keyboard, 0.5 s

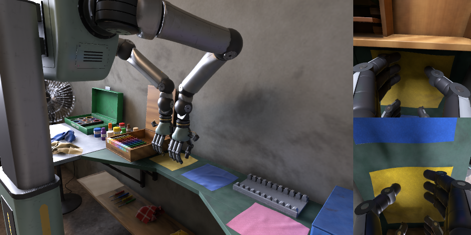R 35 420 953, 0 100 0, -73 0 -69, 40, tips 0 -30 145, 23 28 146, 0 28 147, -23 28 146. L -47 422 1039, 0 100 0, 73 0 68, 41, tips 0 30 145, 23 -28 147, 0 -28 147, -23 -28 147. Base. Camera 454, 1 24 97, 100 -2 0

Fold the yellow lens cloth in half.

R> d2 f12 L> f12 x1
